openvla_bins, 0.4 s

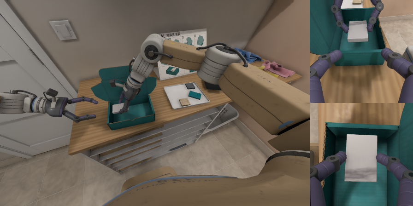R -166 18 503, -53 65 55, -25 -73 63, 45, tips 0 -31 145, 0 31 146. L -274 26 458, 88 11 46, 24 73 -64, 62, tips 0 40 146, 0 -39 147. Base. Camera 480, 0 -65 -76

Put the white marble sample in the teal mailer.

129 148 152 128 128 128 61 128 128 128 128 128 128 128 128 128 128 128 128 126 128 128 128 128 128 128 128 128 128
